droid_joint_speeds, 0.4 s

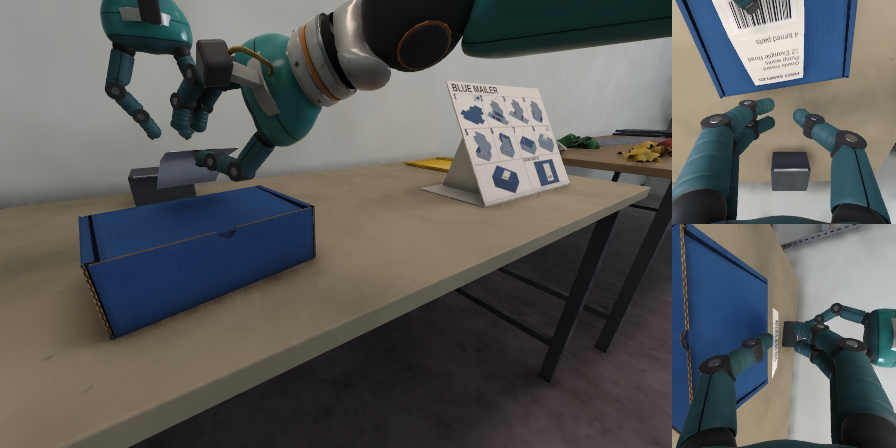R joints 99 47 -78 113 31 -26 63, 502 146 951, 36 85 -38, 26 30 92, 21, tips 0 -20 145, 12 19 147, -12 19 147. L joints 102 58 -57 80 88 -104 -17, 586 224 960, 0 2 -100, -49 87 1, 20, tips 0 19 145, 12 -18 146, -12 -18 147. Torso joints 410. Base. Head 0 22. Camera 192 0 977, 93 0 -37, 0 -100 0

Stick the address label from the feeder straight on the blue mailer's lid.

[0.02, -0.05, -0.06, -0.05, -0.09, 0.03, 0.09, 0.83, 0.000, 0.000, 0.003, 0.000, 0.000, 0.000, 0.000, 0.000, 0.000, 0.00, 0.00, 0.00, 0.00, 0.00, 0.00, 0.00, 0.84, 0.000, 0.000, 0.000, 0.000, 0.000, 0.000, 0.000, 0.000, 0.000, 0.001, 0.000, 0.000, 0.000, 0.00, 0.00]
